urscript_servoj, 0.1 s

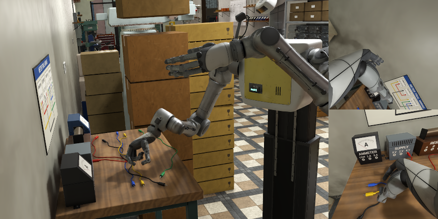R joints 0 27 -13 121 2 -72 92, 582 -319 63, 44 45 -77, 62 -77 -10, 11, tips 17 31 122, 18 71 123, 7 47 80, -11 43 71. L joints 59 44 -17 108 -119 59 -66, 646 21 540, 19 -98 -8, -95 -20 24, 104, tips 9 10 133, 25 -112 135, 7 -113 135, -11 -113 131. Torso joints 797. Base. Camera 1360 723 656, -65 -72 -27, -73 68 -6
servoj([0.0065, 0.4649, -0.2348, 2.1082, 0.0382, -1.2514, 1.6004]) # right
rq_move(227) # right
set_thumb([0.017, 0.031, 0.122]) # right
set_index([0.018, 0.071, 0.123]) # right
set_middle([0.007, 0.047, 0.080]) # right
set_ring([-0.011, 0.043, 0.071]) # right
servoj([1.0269, 0.7715, -0.3042, 1.8879, -2.0838, 1.0221, -1.1462]) # left
rq_move(0) # left
set_thumb([0.009, 0.010, 0.133]) # left
set_index([0.025, -0.112, 0.135]) # left
set_middle([0.007, -0.113, 0.135]) # left
set_ring([-0.011, -0.113, 0.131]) # left
set_torso([0.797])
set_base([0.000, 0.000, 0.0000])

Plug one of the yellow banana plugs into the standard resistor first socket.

servoj([-0.0100, 0.5073, -0.2697, 2.0944, 0.1064, -1.1207, 1.5059]) # right
set_ring([-0.011, 0.044, 0.071]) # right
set_base([0.000, 0.000, 0.0001])
